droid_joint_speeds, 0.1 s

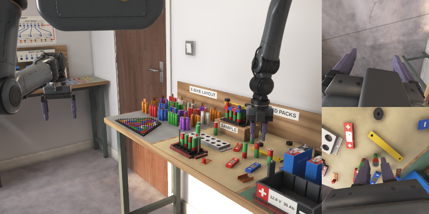R joints -8 92 -68 100 -14 -8 -66, 116 -566 84, 0 0 -100, -36 -93 0, 29. L joints -27 7 -13 130 0 -102 15, 261 186 184, 0 0 -100, 0 -100 0, 94. Torso joints 722. Base. Camera -907 2 523, 95 -17 -27, -18 -98 -2

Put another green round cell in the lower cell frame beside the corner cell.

[0.01, -0.25, 0.02, -0.24, -0.03, -0.01, -0.09, 0.69, 0.00, 0.00, 0.00, 0.00, 0.00, 0.00, 0.00, 0.00, 0.000, 0.000, 0.000, 0.00]
